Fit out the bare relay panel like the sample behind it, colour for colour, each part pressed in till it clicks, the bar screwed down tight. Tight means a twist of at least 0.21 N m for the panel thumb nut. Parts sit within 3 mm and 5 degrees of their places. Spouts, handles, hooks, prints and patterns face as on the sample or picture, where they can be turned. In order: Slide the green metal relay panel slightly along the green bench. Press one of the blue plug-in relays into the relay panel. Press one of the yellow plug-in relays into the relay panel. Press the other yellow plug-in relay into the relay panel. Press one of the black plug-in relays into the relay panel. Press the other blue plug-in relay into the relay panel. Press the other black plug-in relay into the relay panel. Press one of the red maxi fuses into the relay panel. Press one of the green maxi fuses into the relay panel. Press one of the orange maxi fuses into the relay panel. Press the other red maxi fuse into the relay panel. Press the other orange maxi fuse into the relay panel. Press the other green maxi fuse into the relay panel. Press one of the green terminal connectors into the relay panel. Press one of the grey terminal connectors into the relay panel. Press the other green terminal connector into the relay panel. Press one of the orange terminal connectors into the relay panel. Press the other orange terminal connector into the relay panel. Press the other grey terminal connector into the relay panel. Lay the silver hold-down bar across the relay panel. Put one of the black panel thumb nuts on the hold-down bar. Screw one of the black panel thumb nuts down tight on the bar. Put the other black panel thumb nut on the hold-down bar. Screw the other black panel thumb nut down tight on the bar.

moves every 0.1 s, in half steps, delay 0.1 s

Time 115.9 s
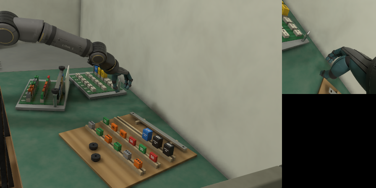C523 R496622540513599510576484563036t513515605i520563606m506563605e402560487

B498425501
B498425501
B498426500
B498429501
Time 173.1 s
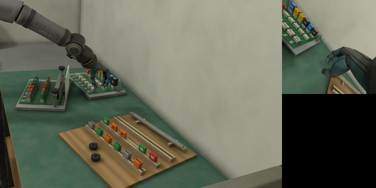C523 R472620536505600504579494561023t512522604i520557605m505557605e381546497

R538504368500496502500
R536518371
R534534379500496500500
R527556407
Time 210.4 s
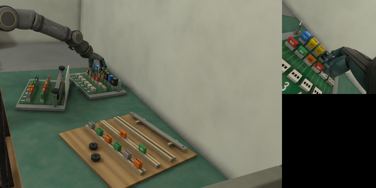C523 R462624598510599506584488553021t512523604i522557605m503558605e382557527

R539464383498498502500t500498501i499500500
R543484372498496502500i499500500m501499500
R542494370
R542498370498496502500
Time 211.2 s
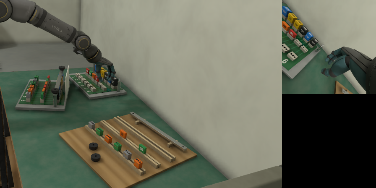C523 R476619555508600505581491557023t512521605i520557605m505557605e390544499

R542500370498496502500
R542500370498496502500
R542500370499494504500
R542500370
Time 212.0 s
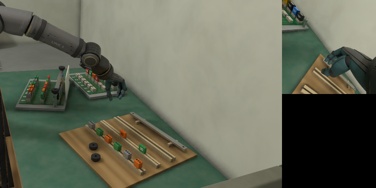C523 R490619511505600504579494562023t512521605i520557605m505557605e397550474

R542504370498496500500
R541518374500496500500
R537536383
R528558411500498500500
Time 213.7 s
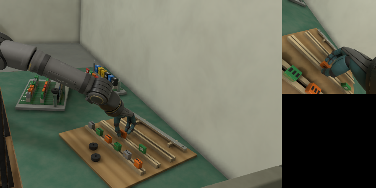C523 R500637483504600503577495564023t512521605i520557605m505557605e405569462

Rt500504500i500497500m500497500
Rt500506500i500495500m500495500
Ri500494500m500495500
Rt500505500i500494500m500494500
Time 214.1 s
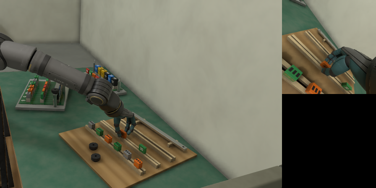C523 R500637483504600503577495564016t512525605i520554606m505554606e405569462

Rt500505500i500494500m500494500
Rt500505500i500494500m500494500
Rt500505500i500494500m500494500
Rt500504499i499498499m500498499
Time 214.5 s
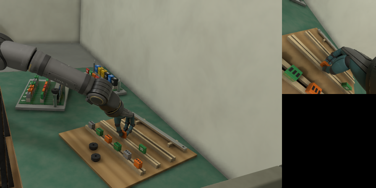C523 R500637483504600503577495564006t512529605i521548606m505548606e405569462

Rt501508497i499497498m500497498
Rt501513495i498496497m500496496
Ri499495498
Rm499495497
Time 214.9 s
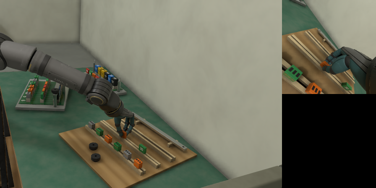C523 R500637483504600503577495564005t512530605i520548605m506548605e405569462

Rt501510496
hold
hold
R498468502
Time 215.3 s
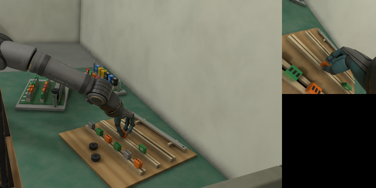C523 R500637483504600503577495564005t512531604i520548605m505548605e405569462

R498438509
R490412534500502500500
R480412565
R472430597500504500500
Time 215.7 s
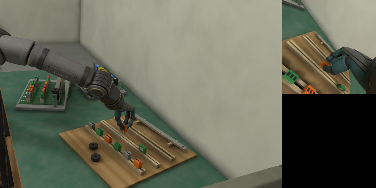C523 R499627486504600503577495564005t512530604i520547605m505548605e402561465

R465452617
R464474629500504502500
R462484633500504502500
R462488633
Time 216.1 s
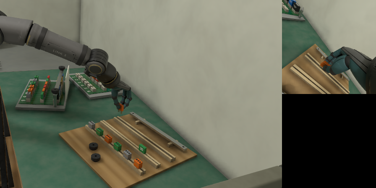C523 R493619505504600503578495562005t512530604i520547605m505548605e398552473

R460490632500504500500
R460490632500504500500
R462490632502506500500
R462488633502506500500
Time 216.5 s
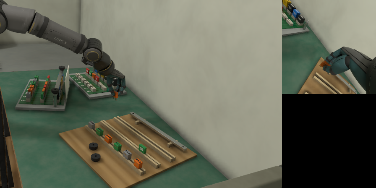C523 R486618528503600503580495560005t512530604i520547605m505548605e395547485

R462490632500506500500
R460488632500504498500
R462490632500504498500
R462490632500504500500
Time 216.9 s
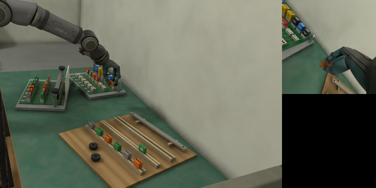C523 R480616550504600503582495557005t512530604i520547605m505548605e392546498

R462490633500506500500
R460490632
R460492632500504498500
R461506628500504500500
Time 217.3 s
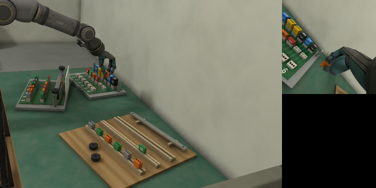C523 R473614573504600503583495555005t512530604i520547605m505548605e389550512

R464524621i498494498
R473548595
R483562562502502498500
R493552528
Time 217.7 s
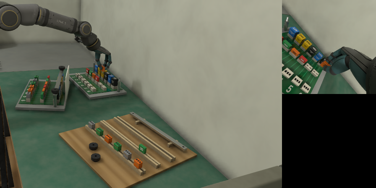C523 R467619593504600502584496554005t512530604i519547605m505548605e388559523

R498528511
hold
hold
hold
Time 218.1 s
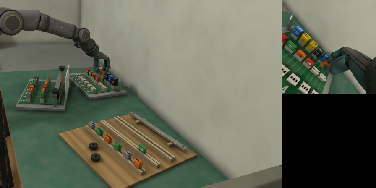C523 R467624595505600503585494553005t512530604i519547605m505548605e388561525

hold
hold
R501498496
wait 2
R500498498500500502500m500496499
hold
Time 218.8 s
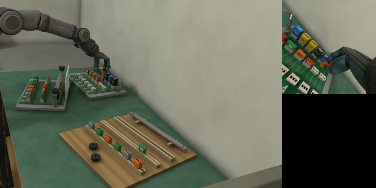C523 R467624595505600503585494553005t512530604i519547605m505548605e388561525

hold
R496520499505502493500
R490540500510504488500
R489550498
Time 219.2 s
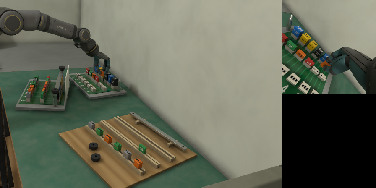C523 R466626595506600504585493553005t512531604i519547605m505548606e387560525

R493544497505502493500
R499528496
hold
hold
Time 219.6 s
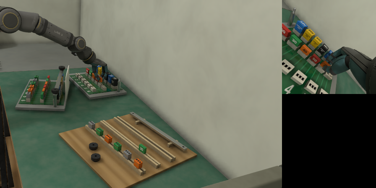C523 R465633595510599507585487551005t512531604i519547605m505548606e386560527

hold
R502506498t502518494i499490496m500491496
R502512500t504527487i497485493m499486492
R500520498t504530484i497483492m499485491
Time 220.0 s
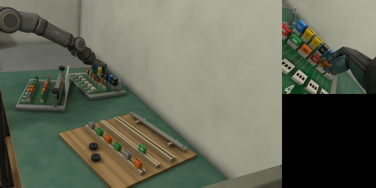C523 R465633595510599507585487551004t512531604i520547605m506548605e386560527

R500526498m499485491
R500528498i500482492m500485492
R502532498
R502530498i500482491
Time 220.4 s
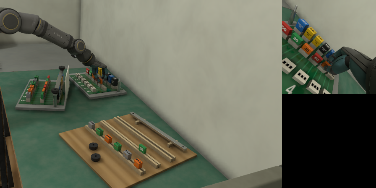C523 R465635595511599508585487551003t511532603i518547605m504548605e386562528

hold
Rt505529484i497483492m499484491
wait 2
R500514498
R500506498
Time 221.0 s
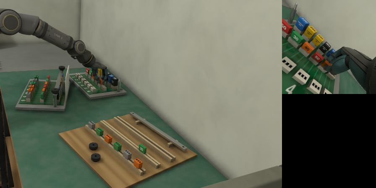C523 R466636595511599508585486551002t511533603i518548605m505548605e386562528

R500498498
R500494498t504523489i499486494m499488494
Rt501508497i500495498m500496498
R500498498t500499500i500501500m501500500
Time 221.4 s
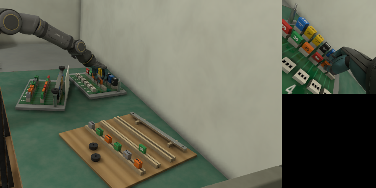C523 R466635595510599507585488551003t511533603i517548605m504548605e386561527

Rt500499500i500501500m501501500
R500492498t500498500i499501500m500501500
R501466496t500498500i499502500m500502500
R504436487t500494500i500505499m500505499
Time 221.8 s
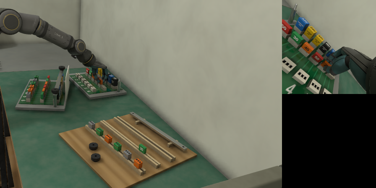C523 R465635595510599507585488551008t511530604i517551606m505551606e386561527

R516422456500498502500t501492500i501507499m500507499
R528428423t501493501i502505500m500505500
R540452392498496502500t501496501i502503500
R544474378498494502500
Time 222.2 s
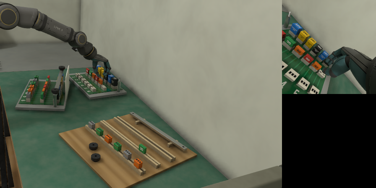C523 R468623587509599507585488552022t512523604i518557605m505557605e387552518

R546490371498494502500i501500500
R548498369498494502500
R548500369496494503500
R548502369496492503500
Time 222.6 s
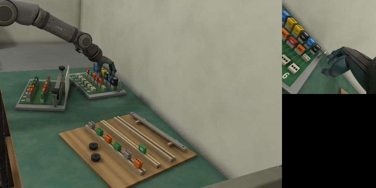C523 R476621566508599506583490555023t512522605i520557605m505557606e392548503

R546502369498492502500
R546502369498492502500
R548500369498494502500
R548500371496494503500
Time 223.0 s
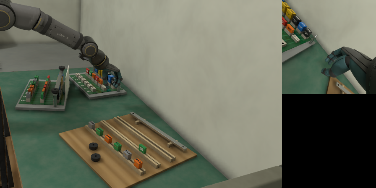C523 R484622543507600505580491559023t512522605i520557605m505557606e397549488

R548502371496494503500
R548504371498494502500
R546512371498494502500
R545522375498494502500
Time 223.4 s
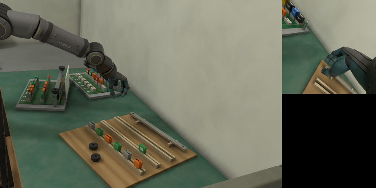C523 R493622521505600504578493562023t512522605i520557605m505557606e401554476

R536540399
R525554428
R513544463500498500500
hold
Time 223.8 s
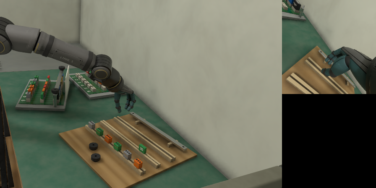C523 R498629505504600504577495564023t512522605i520557605m505557606e404563470

R502506498
R500502500
hold
B500499500
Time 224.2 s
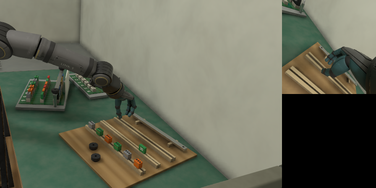C523 R499631504504600504577494564023t512522605i520557605m505557606e405563469

B499492500
B498479500
B497463500
B496450500
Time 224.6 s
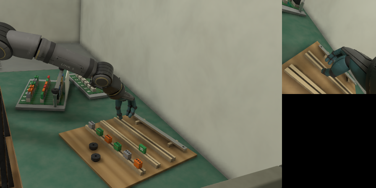C523 R500631499504600503577495564023t512522605i520557605m505557606e408563463

B495441500
B495438500
B495439500
B496445500
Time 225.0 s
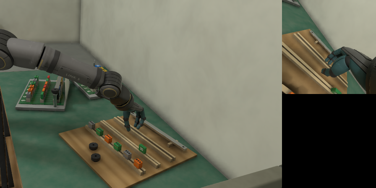C523 R510631477504600504577494564023t512522605i520557605m505557606e417563440

B496456500
B497470500
B499486500
hold
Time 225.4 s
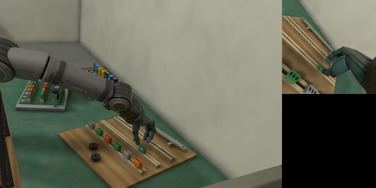C523 R516631461504600504577494564023t512522605i520557605m505557606e422563428

hold
hold
hold
hold
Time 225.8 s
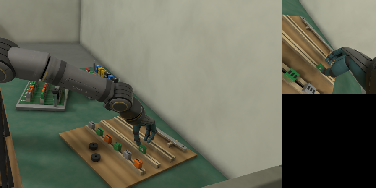C523 R516631462504600504577494564023t512522605i520557605m505557606e422563428

hold
R502514502
R504528501
R504536501
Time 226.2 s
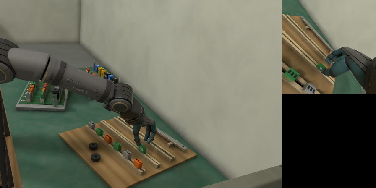C523 R516633462504600504577495564023t512522605i520557605m505557606e423565428

R502532502
hold
R500508500
hold
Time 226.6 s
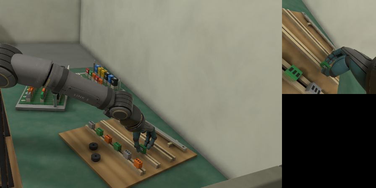C523 R517637462504600504577495564023t512522605i520557605m505557606e424567428

Rt501504500i500498500m500497500
R500500500t501506500i500496500m500494500
Ri500495500
Rt500505500i500495500m500494500
Rt500505500i500495500m500494500
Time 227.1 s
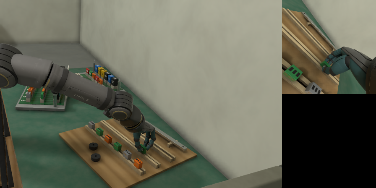C523 R517637462504600504577494564012t513528605i520552605m505551606e424567428

Rt500505500i500495500m500494500
Rt500505500i500495500m500494499
Rt500502499i500499500m500498499
Rt500507498i500498499m500497498
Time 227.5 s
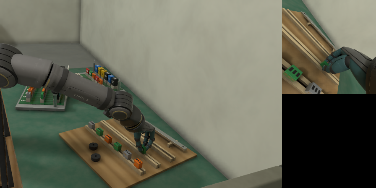C523 R517637462504600504577494564006t513529605i520549606m505547606e424567428

Rt501511496i499497498m500496497
Rt501512496i499495498m500494497
hold
Rt501512496i499494498
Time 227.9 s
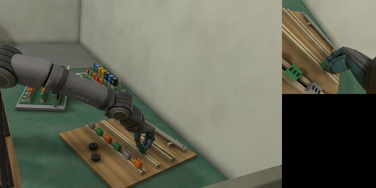C523 R517637462504600504577495564005t513531605i520549605m505547606e424567428

hold
hold
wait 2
R500500502
hold
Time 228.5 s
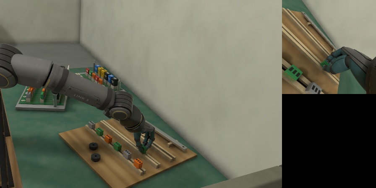C523 R517637462504600504577494564005t513531605i520548605m506548606e424567428

hold
R499468504500502500500
R498436511
R491408536500502500500
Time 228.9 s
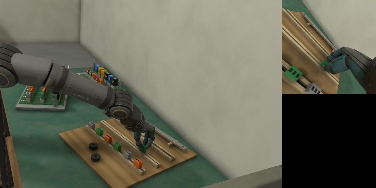C523 R517633463504600504577494563005t513531605i520548605m506548606e423564429

R484408566500504500500
R476426598
R472448619500506500500
R468468630500506502500
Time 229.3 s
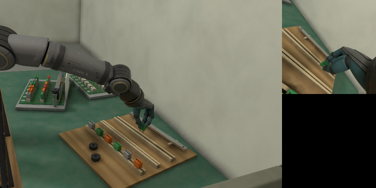C523 R513620477504600503578494562005t513531605i520548605m506548606e419556436

R469478634500508500500
R467482635500508500500
R469482634500508500500
R467482635500508500500
